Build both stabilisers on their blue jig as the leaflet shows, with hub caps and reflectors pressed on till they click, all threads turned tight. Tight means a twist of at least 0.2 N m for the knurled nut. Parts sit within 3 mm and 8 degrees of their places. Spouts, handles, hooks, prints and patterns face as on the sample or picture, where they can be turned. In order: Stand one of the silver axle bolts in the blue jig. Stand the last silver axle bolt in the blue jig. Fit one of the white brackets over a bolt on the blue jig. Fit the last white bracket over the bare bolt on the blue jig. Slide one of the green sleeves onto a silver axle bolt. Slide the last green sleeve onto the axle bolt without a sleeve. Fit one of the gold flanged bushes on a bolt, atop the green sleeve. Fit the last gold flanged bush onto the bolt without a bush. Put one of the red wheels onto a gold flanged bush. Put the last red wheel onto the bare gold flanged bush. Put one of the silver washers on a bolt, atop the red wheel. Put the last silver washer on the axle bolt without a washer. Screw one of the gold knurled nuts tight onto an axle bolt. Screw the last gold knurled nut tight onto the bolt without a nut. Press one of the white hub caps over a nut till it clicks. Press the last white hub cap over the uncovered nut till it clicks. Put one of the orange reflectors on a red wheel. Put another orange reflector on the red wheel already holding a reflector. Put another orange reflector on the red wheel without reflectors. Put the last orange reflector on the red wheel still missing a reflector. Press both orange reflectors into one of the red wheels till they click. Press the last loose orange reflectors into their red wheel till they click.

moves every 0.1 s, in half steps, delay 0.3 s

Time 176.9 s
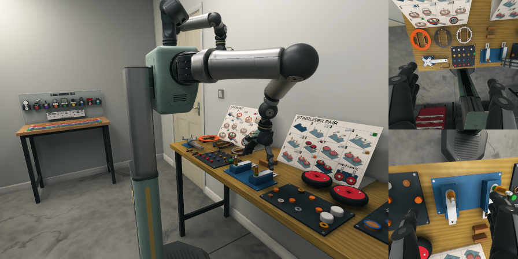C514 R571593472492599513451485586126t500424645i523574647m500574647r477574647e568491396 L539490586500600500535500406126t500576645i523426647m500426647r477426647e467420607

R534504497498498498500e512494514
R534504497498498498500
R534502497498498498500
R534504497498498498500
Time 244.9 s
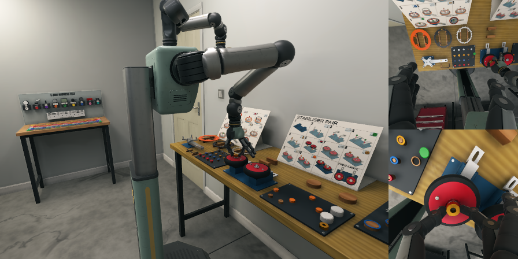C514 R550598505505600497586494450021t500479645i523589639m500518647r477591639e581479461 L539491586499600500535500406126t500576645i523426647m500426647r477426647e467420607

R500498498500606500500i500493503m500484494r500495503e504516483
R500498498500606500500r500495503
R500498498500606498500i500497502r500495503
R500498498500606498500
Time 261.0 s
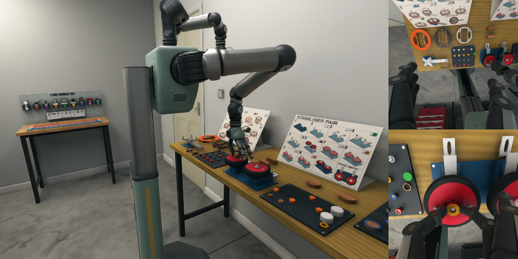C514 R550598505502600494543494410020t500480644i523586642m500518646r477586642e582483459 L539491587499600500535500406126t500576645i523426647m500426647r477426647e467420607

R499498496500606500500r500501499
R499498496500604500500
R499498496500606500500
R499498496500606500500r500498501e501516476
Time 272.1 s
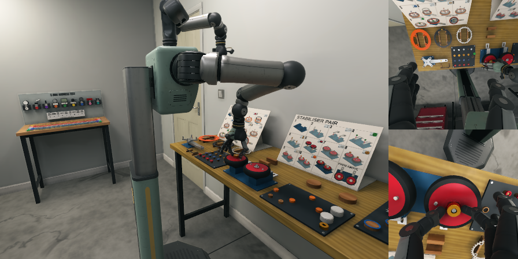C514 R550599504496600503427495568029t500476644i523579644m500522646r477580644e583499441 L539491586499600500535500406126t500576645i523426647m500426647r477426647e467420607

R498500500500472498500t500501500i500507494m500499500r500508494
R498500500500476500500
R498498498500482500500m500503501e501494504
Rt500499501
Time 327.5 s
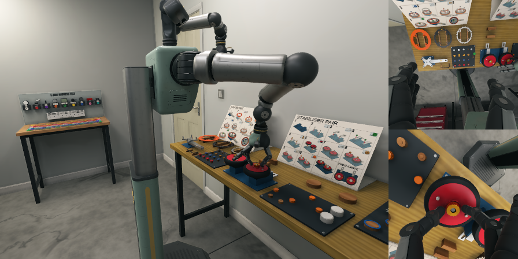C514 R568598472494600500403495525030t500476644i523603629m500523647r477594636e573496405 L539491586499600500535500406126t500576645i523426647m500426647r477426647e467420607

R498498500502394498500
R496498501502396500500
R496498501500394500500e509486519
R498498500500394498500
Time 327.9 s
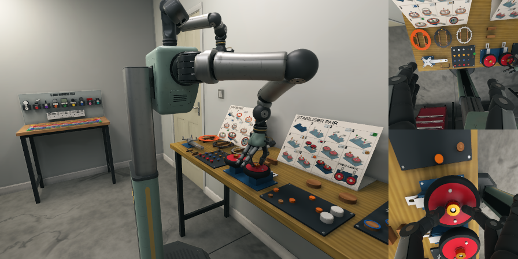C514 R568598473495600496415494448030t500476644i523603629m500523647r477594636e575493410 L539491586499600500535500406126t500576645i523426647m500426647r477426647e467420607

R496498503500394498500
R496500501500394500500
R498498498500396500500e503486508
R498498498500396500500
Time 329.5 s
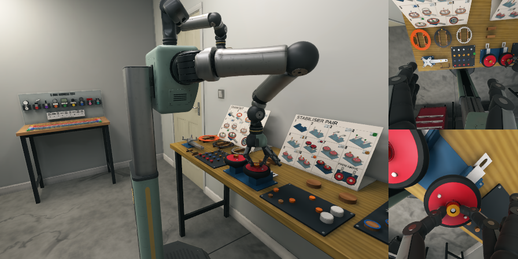C514 R568599473505600498598495478021t500480645i523598633m500518646r477596635e577487413 L539491586499600500535500406126t500576645i523426647m500426647r477426647e467420607

R498498500502588500500i500493505r500497502e503504508
R498498500502600500500
R498496500500604500500
R498498500500604500500r500498501
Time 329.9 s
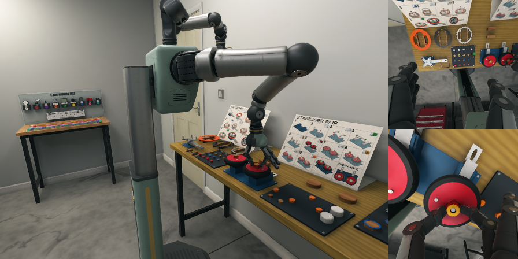C514 R568598473504600496584494446020t500480645i523591638m500518646r477591639e577488414 L539491586499600500535500406126t500576645i523426647m500426647r477426647e467420607

R500498500500604500500
R498498500500604500500r500497502e500506500
R498498500500602500500r500496502
R500498498500604500500
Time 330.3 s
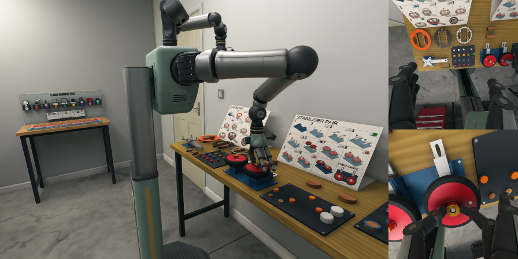C514 R568599473501600494522494403020t500480645i523588641m500518646r477588640e577490414 L539490586499600500535500406126t500576645i523426647m500426647r477426647e467420607

R500498498500604500500
R498498498500602500500r500497501e494508489
R498498498500602500500
R498498498500604500500t500510496r500496502
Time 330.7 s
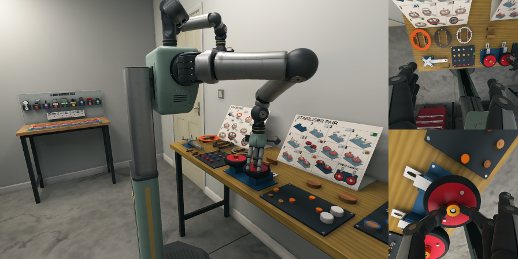C514 R568599473497600495455494411020t500480645i523588641m500518646r477584642e577492412 L539491586499600500535500406126t500576645i523426647m500426647r477426647e467420607

R498498498500604500500r500496502
R498498500500602500500e494502487
R498498498500604500500
R498498498500604500500
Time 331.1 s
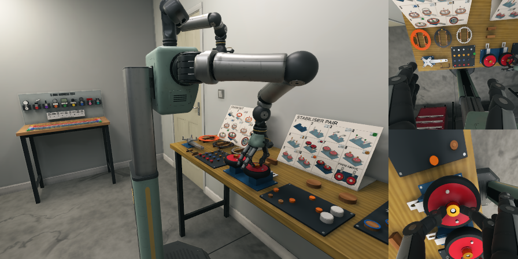C514 R568599473495600498403495477020t500480645i523588641m500518646r477581644e575494408 L539491586499600500535500406126t500576645i523426647m500426647r477426647e467420607

R498498498500604500500
R498498498500602500500
R498498498500596500500e495504491
R498498500500560500500
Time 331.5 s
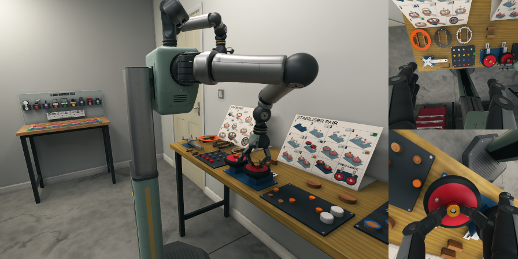C514 R568599473496600502410495544020t500480645i523588641m500518646r477578645e573496405 L539491586499600500535500406126t500576645i523426647m500426647r477426647e467420607

R498498500
hold
hold
R498498500500504500500t500518492i500502498m500471486r500503498
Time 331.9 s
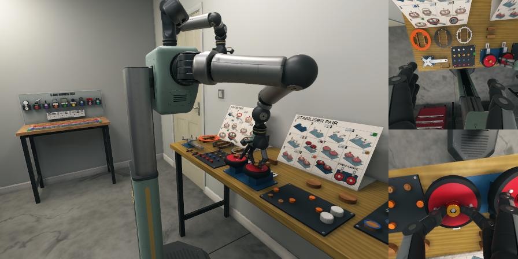C514 R568599472498600504455496589020t500480644i523588641m500518646r477578645e572497403 L539490586499600500535500406126t500576645i523426647m500426647r477426647e467420607

R498498500500508500500t500529485i500503498m500457473
R498498498500514500500t500534480i500501499m500452465r500502499
R498498498500522500500i500497502m500452465r500499500
R498498500500526500500t500533481i500497502m500452465r500498501
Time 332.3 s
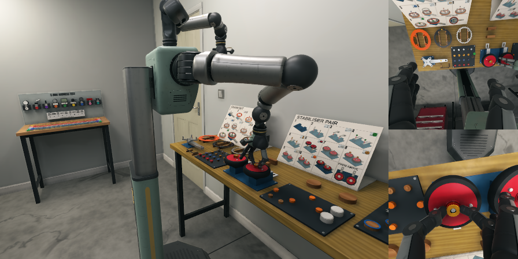C514 R568599473498600504457496590020t500480644i523588641m500518646r477579644e572497403 L539491586499600500535500406126t500576645i523426647m500426647r477426647e467420607

R498496500500526500500i500496502
R498496500500516500500t500532482i500498501r500499501
R498496500500506500500
Ri500497501r500499501
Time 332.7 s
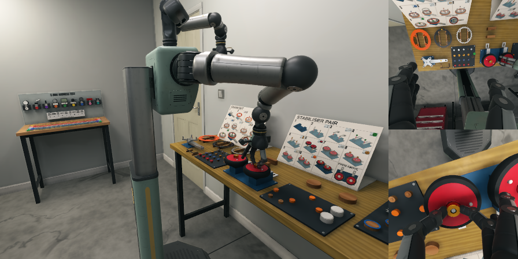C514 R568599472498600504472496596018t500482644i523587641m500518646r477579644e571498402 L539491586499600500535500406126t500576645i523426647m500426647r477426647e467420607

hold
hold
Ri500496502
hold
R498494500
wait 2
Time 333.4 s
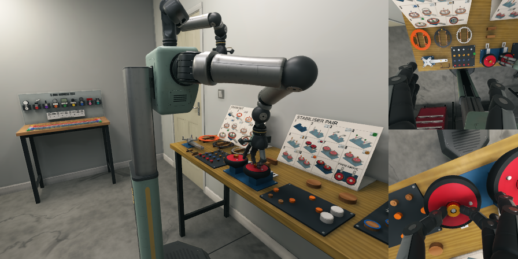C514 R568599472498600504477495597018t500482644i523582643m500518646r477578645e571498402 L539491586499600500535500406126t500576645i523426647m500426647r477426647e467420607

R498496500500514498500
R498496500500526498500
R498494500500532500500
R498494500500530500500
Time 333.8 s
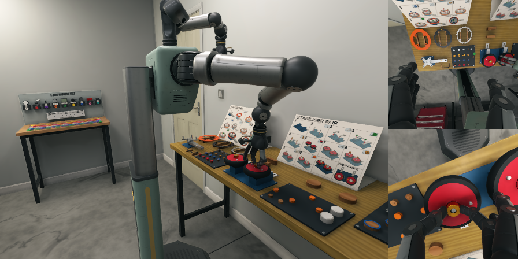C514 R568599472498600504478495597018t500482644i523579645m500518646r477578645e571498402 L539491586499600500535500406126t500576645i523426647m500426647r477426647e467420607

R498496500500518500500
hold
hold
R502500502500502500500
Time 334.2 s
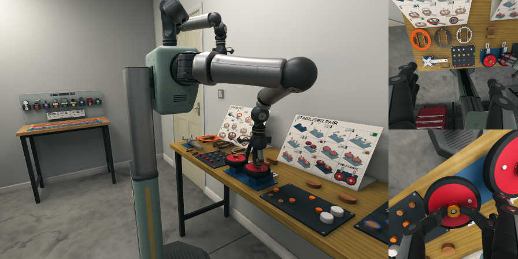C514 R568599472500600504498496600018t500482644i523579645m500517646r477578645e571499402 L539490586499600500535500406126t500576645i523426647m500426647r477426647e467420607

R502504500
R500508500500504498500
R502512500500506498500
R502516498500508500500
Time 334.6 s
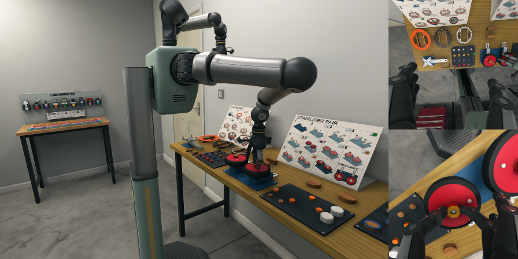C514 R568599472499600504500496600018t500482644i523579645m500517646r477578645e571499402 L539490586499600500535500406126t500576645i523426647m500426647r477426647e467420607

R502520498500512500500
R502520498500520500500
R502520498500526500500
R502520498500528502500e501508506
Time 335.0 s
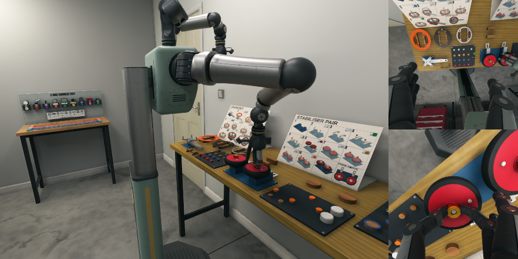C514 R567599472500600504504496600018t500483643i523579645m500518646r477578645e571499402 L538490586500600500535500406126t500576645i523426647m500426647r477426647e467420607

R502520498500530502500e501508504
R500520498500530500500e503506504
R498520498500528500500e502508502
R498520498500518500500
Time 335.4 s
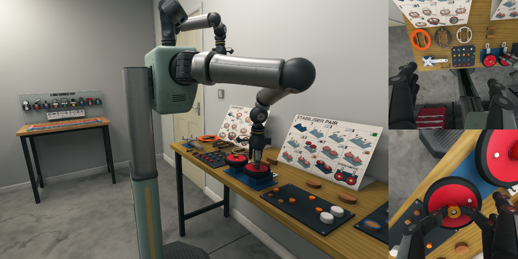C514 R568599472501600504522496597018t500482643i523579645m500518646r477578645e571500402 L538491586500600500535500406126t500576645i523426647m500426647r477426647e467420607

hold
hold
R498520498500514502500
R498520498500528502500
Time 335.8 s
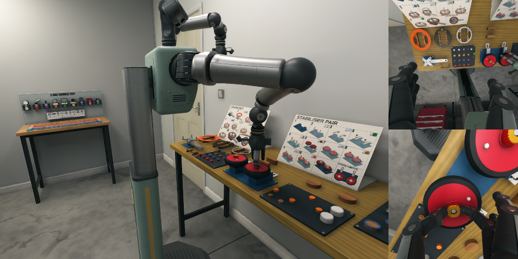C514 R568599472503600504536496593018t500482643i523579645m500518646r477578645e571499402 L538491586500600500535500406126t500576645i523426647m500426647r477426647e467420607

R498520498500532500500
R496520499500530500500
R496520499500520502500
hold
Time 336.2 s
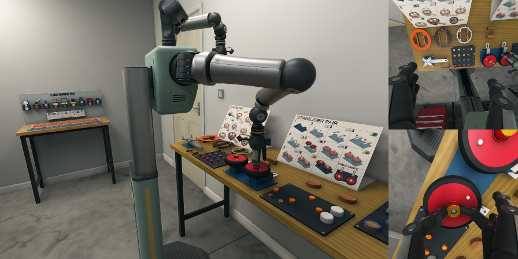C514 R568599472503600504545496589017t500482643i523579645m500518646r477578645e571500402 L538491586500600500535500406126t500576645i523426647m500426647r477426647e467420607

hold
R498518500500496500500t500525488i500499500m500461477
R498516502500490500500t500509497m500485495
R498512502500492500500t500499500i500501500m500500501
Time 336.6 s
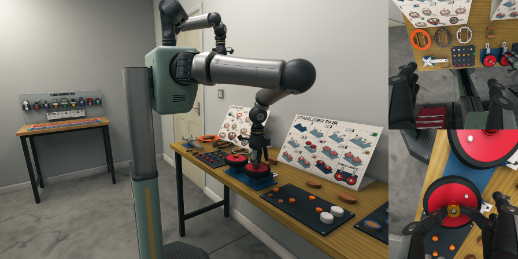C514 R568599472503600503556496582017t500482643i523579645m500518646r477578645e571500403 L539491586500600500535500406126t500576645i523426647m500426647r477426647e467420607

R498506500i500501500
R498500500m500501500
R496494501t500501500
R496492501t500499500m500503499
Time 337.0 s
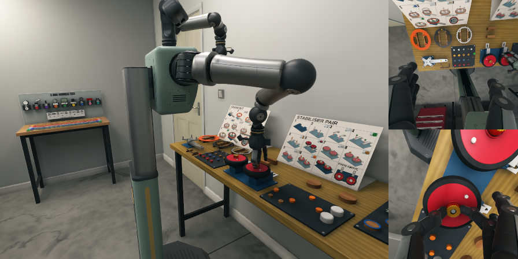C514 R568599473503600503552496585020t500480643i523579645m500518646r477578645e571500403 L539491586500600500535500406126t500576645i523426647m500426647r477426647e467420607

Rt500498499
hold
Rm500501500
Rt500499500i500503499m500501500r500503499
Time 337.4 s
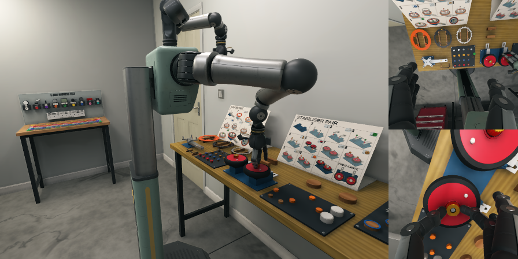C514 R568598473503600503552496585024t500478643i523579645m500520646r477578645e571500403 L539490586499600500535500406126t500576645i523426647m500426647r477426647e467420607

Rt500499502i500512493m500502501r500513493
R498502498t500498502i500517489r500517489
R496504499t500498502i500515490m500502501r500516490
Rt500498501i500512491r500513490
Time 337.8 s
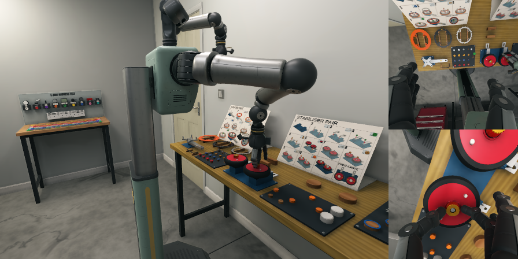C514 R568598473503600503552496585027t500477642i523580645m500522646r477579645e571500403 L539490586499600500535500406126t500576645i523426647m500426647r477426647e467420607

Ri500508493m500501500r500509493
hold
Rt500498501
R500500500500492500500t500500501i500502499m500497499
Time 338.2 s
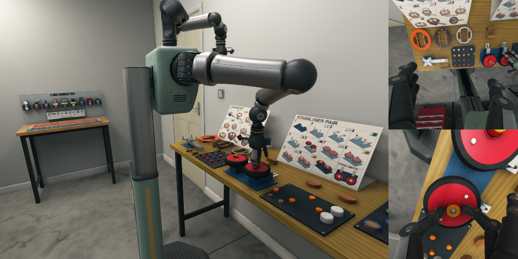C514 R568599473503600503552496585031t500475644i523598633m500524647r477598633e571500402 L539490586499600500535500406126t500576645i523426647m500426647r477426647e467420607

R500500500500478500500t500504499i500500501m500492498r500499501
R500500498500466500500t500508498i500496503m500486496r500494505
R500500498502462500500t500500501i500499500m500501500r500501499
R498498498500470500500t500498501i500502499m500504501
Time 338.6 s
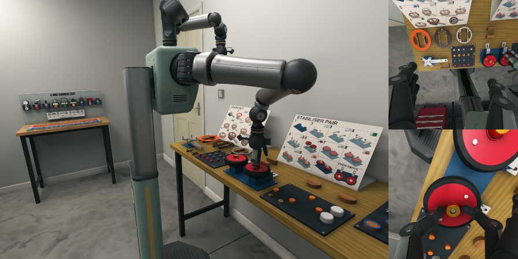C514 R568599473502600503548496588030t500475645i523603629m500523646r477601630e571500402 L539490586499600500535500406126t500576645i523426647m500426647r477426647e467420607

Rt500497501m500506502
Rt500497500i500502499
R498500500t500498500m500501500
Rt500504500m500496500
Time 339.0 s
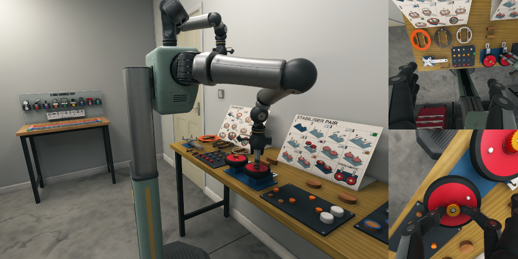C514 R568599473501600504526496596027t500477645i523601630m500522646r477601630e571500402 L539490586499600500535500406126t500576645i523426647m500426647r477426647e467420607

Rt500508500m500492499
Rt500511500m500489500
Rt500503499m500494498
Rt500515494i500498502m500475489r500496503
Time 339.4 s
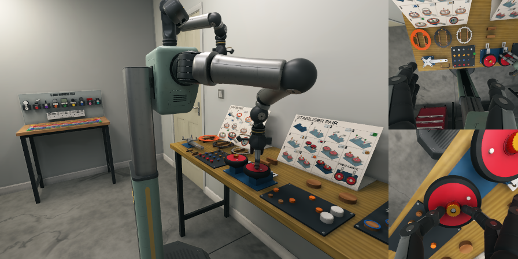C514 R568599472501600504526496596028t500476645i523603629m500522647r477602629e571500402 L539490586499600500535500406126t500576645i523426647m500426647r477426647e467420607

Rt500527485i500495504m500458473r500494505
Rt500533480i500492506m500452465r500494505
Ri500493506m500453466r500494505
Rt500533481i500494505m500452465r500494505
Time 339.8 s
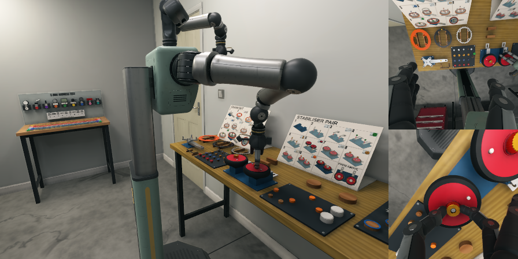C514 R568599473501600504526496596020t500480645i523602630m500518646r477600631e571500402 L539491586499600500535500406126t500576645i523426647m500426647r477426647e467420607

Ri500493505m500451465r500493505
Rr500493504
Rr500493504
Ri500496503r500493504
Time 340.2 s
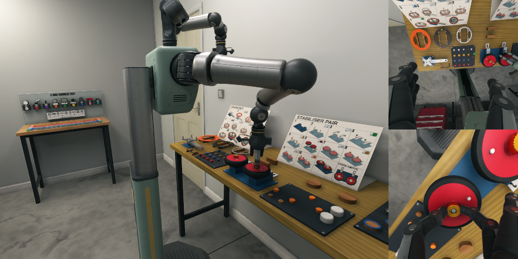C514 R568599472501600504526496596018t500482644i523594637m500518646r477594636e571500402 L539490586499600500535500406126t500576645i523426647m500426647r477426647e467420607

Ri500495503r500493504
Ri500496502r500493504
Ri500500499
Ri500499500
Ri500497502
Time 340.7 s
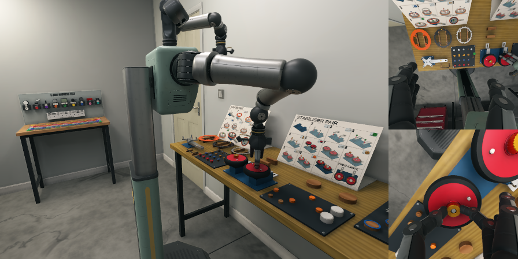C514 R568599472501600504526496596018t500482644i523587641m500518646r477584642e571500402 L539490586499600500535500406126t500576645i523426647m500426647r477426647e467420607

Ri500494503r500499500
R498500500
R498504500i500498501r500499500
R498508500500504500500i500498500r500499500
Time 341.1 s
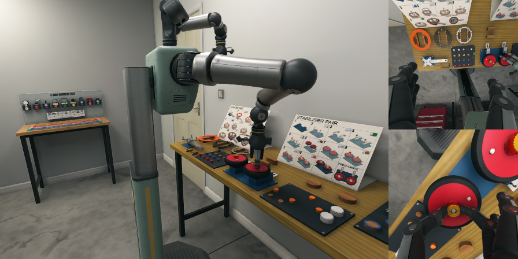C514 R568599472501600504526496596018t500482644i523583643m500518646r477580645e571500402 L539490586499600500535500406126t500576645i523426647m500426647r477426647e467420607

R498514498e502500502
R498518498500506500500
R498522498500510500500
R498524498502520500500
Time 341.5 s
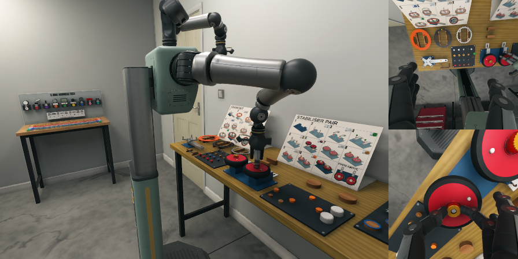C514 R568599472501600504527496596018t500482643i523579645m500518646r477578645e571500402 L539490586500600500535500406126t500576645i523426647m500426647r477426647e467420607

R498524498502530502500
R498524498500536502500
R498524498500540500500
R498524498500532500500
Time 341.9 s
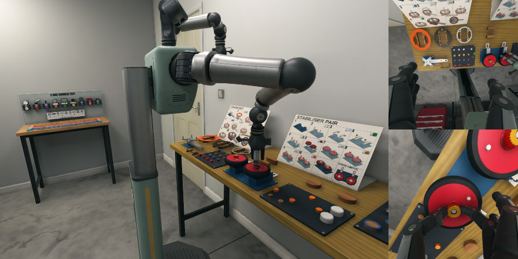C514 R568599472503600504536495593018t500483643i523578645m500518646r477578645e571499402 L538491586500600500535500406126t500576645i523426647m500426647r477426647e467420607

hold
hold
hold
R496524501500514502500
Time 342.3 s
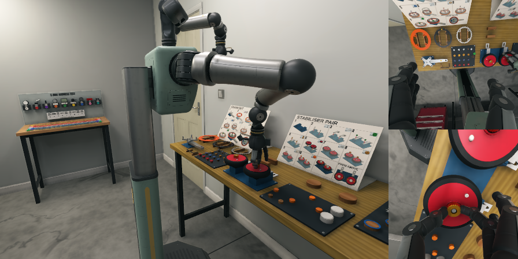C514 R568599472504600503556495583017t500483642i523578645m500518646r477578645e571500402 L538491586500600500535500406126t500576645i523426647m500426647r477426647e467420607

R496524501500526502500
R496524501500528500500
R494524501500526500500
R494524501500520502500
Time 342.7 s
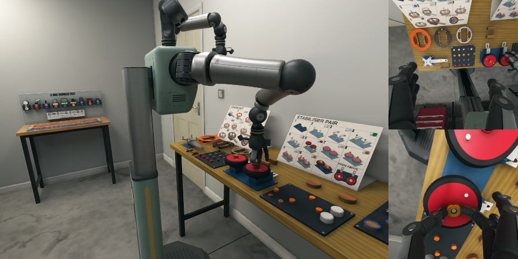C514 R568599472504600503559495581017t500483642i523578645m500518646r477578645e571501402 L538491586500600500535500406126t500576645i523426647m500426647r477426647e467420607

hold
hold
R496522501502498500500t500525488m500460477
R498520500502492500500t500509497m500485495
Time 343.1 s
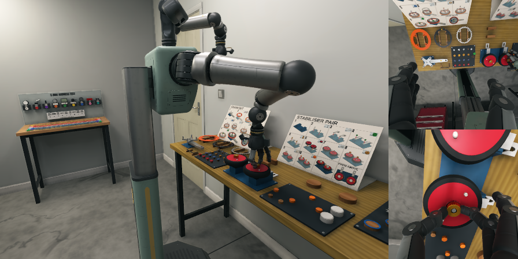C514 R568599472504600502571496570017t500483642i523578645m500518645r477578645e571501403 L539491586500600500535500406126t500576645i523426647m500426647r477426647e467420607

R498516500500494500500t500499500m500499500
R498510500m500500501
R498502500t500499500m500500501
R498496500t500499500m500501500
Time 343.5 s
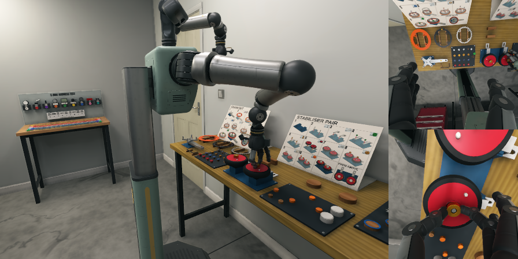C514 R568600472504600503568495573019t500482642i523578645m500519646r477578645e571501402 L538490586500600500535500406126t500576645i523426647m500426647r477426647e467420607

R496496501t500498501i500502499m500503500r500502499
Rt500498500m500503499
Rm500502500
hold
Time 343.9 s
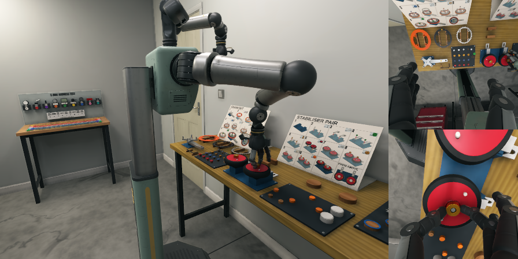C514 R568599472504600503568495573023t500479643i523578645m500520646r477578645e571501402 L539491586499600500535500406126t500576645i523426647m500426647r477426647e467420607

Rt500499501i500509496m500501500r500509496
R498496498t500498501i500515492m500502500r500513493
R500480498t500497501i500514492r500514492e502482502
R503468493500498500500t500496501i500513491m500503500r500513491e501468496
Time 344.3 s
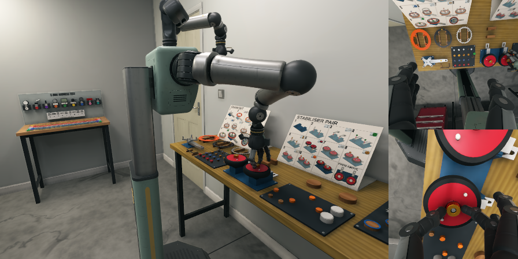C514 R568599472504600503568495573027t500478643i523580644m500522646r477579644e571501402 L539490586500600500535500406126t500576645i523426647m500426647r477426647e467420607

R524480470500488500500t500493501i500510492m500506500r500511491e484476472
R548500443498480500500t500491501m500508500r500508493e468486446
R566512426500476500500i500505496r500505496
R570516421500472502500r500503498
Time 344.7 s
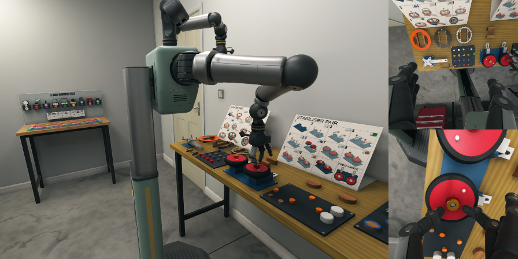C514 R569595471504600503567495575032t500475644i523596634m500525646r477595635e571497402 L539491586499600500535500406126t500576645i523426647m500426647r477426647e467420607

R569518419500472500500
R570518421500472498500
R570516423500472500500
R570516421498472500500
